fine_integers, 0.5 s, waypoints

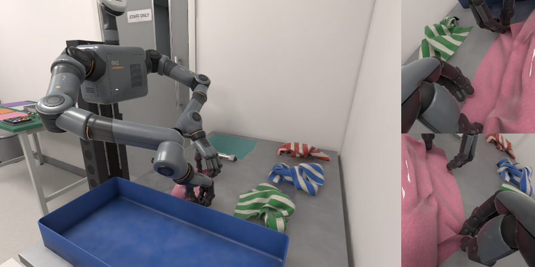R 620 -227 816, 1 2 -100, 39 92 2, 0, tips 18 45 120, 24 58 124, 6 56 123, -13 52 121. L 556 -52 822, 2 -1 -100, -93 37 -2, 44, tips 16 -16 124, 26 -77 125, 6 -77 125, -15 -77 121. Base. Camera 920 -754 1260, -45 83 -32, 88 48 0
62047,-22705,81574,6217,30750,372,0,1784,4528,12014,2447,5775,12420,560,5579,12329,-1303,5220,12105,55594,-5178,82230,-17553,25909,-331,4438,1624,-1639,12351,2632,-7742,12452,560,-7713,12469,-1527,-7702,12114,0,0,0

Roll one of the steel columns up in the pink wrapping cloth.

62048,-22702,81464,6282,30732,380,60,1992,5944,11380,2348,4389,11834,560,5156,12106,-1319,5301,12108,52997,-4919,82161,-17560,25935,-279,4392,1637,-1644,12353,2659,-7664,12451,560,-7692,12464,-1564,-7704,12111,14,1,-4
